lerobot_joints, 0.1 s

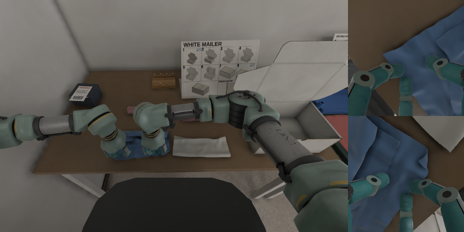R joints 73 2 -97 94 101 -101 -60, 410 80 30, 4 0 -100, -99 -10 -4, 23, tips 0 -34 146, 10 6 147, -10 6 146. L joints 68 50 -92 122 -145 97 50, 397 225 31, 4 0 -100, 99 10 4, 25, tips 0 37 147, 10 -6 147, -11 -6 146. Torso joints 395. Base. Head 0 50. Camera 103 2 625, 64 0 -77, 0 -100 0
{"right_j1.pos": 72.8, "right_j2.pos": 1.8, "right_j3.pos": -97.2, "right_j4.pos": 94.4, "right_j5.pos": 100.9, "right_j6.pos": -101.2, "right_j7.pos": -59.7, "right_grip.pos": 16, "right_thumb_x.pos": 0.0, "right_thumb_y.pos": -33.9, "right_thumb_z.pos": 146.3, "right_index_x.pos": 10.2, "right_index_y.pos": 6.3, "right_index_z.pos": 147.0, "right_middle_x.pos": -10.3, "right_middle_y.pos": 6.0, "right_middle_z.pos": 146.4, "left_j1.pos": 68.0, "left_j2.pos": 50.0, "left_j3.pos": -92.2, "left_j4.pos": 121.8, "left_j5.pos": -144.6, "left_j6.pos": 97.1, "left_j7.pos": 50.3, "left_grip.pos": 18, "left_thumb_x.pos": 0.0, "left_thumb_y.pos": 37.3, "left_thumb_z.pos": 146.7, "left_index_x.pos": 10.4, "left_index_y.pos": -5.9, "left_index_z.pos": 146.7, "left_middle_x.pos": -10.6, "left_middle_y.pos": -6.1, "left_middle_z.pos": 146.4, "t1.pos": 394.5, "forward.pos": 0.0, "left.pos": 0.0, "turn_left.pos": 0.0, "pan.pos": 0.1, "tilt.pos": 50.0}

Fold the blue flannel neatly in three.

{"right_j1.pos": 72.1, "right_j2.pos": 1.5, "right_j3.pos": -97.7, "right_j4.pos": 94.4, "right_j5.pos": 100.0, "right_j6.pos": -100.9, "right_j7.pos": -59.2, "right_grip.pos": 15, "right_thumb_x.pos": 0.0, "right_thumb_y.pos": -34.0, "right_thumb_z.pos": 146.3, "right_index_x.pos": 10.5, "right_index_y.pos": 6.0, "right_index_z.pos": 146.2, "right_middle_x.pos": -10.1, "right_middle_y.pos": 5.7, "right_middle_z.pos": 146.3, "left_j1.pos": 67.1, "left_j2.pos": 50.1, "left_j3.pos": -92.5, "left_j4.pos": 121.8, "left_j5.pos": -145.3, "left_j6.pos": 96.5, "left_j7.pos": 50.7, "left_grip.pos": 17, "left_thumb_x.pos": 0.0, "left_thumb_y.pos": 36.7, "left_thumb_z.pos": 146.5, "left_index_x.pos": 10.3, "left_index_y.pos": -5.7, "left_index_z.pos": 146.7, "left_middle_x.pos": -10.4, "left_middle_y.pos": -5.8, "left_middle_z.pos": 146.3, "t1.pos": 394.5, "forward.pos": 0.0, "left.pos": -0.1, "turn_left.pos": 0.0, "pan.pos": 0.0, "tilt.pos": 50.0}
